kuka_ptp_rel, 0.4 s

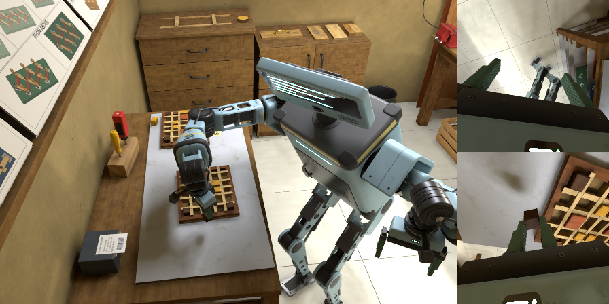R joints 121 22 -84 81 -81 102 60, 537 -106 99, -17 -1 -99, 0 -100 1, 24. L joints 67 98 -1 123 117 -116 65, 300 440 249, 0 -1 -100, 47 -88 1, 110. Torso joints 377. Base. Camera 956 653 1057, -44 -64 -63, -81 58 -3

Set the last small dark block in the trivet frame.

R: PTP_REL {A1 0.55, A2 16.53, A3 0.38, A4 21.38, A5 4.05, A6 -1.73, A7 14.07}
R: GRIP(14.1)
L: PTP_REL {A1 1.31, A2 0.08, A3 -1.81, A4 0.09, A5 -0.24, A6 0.30, A7 -0.27}
SET_torso({t1 1.6})
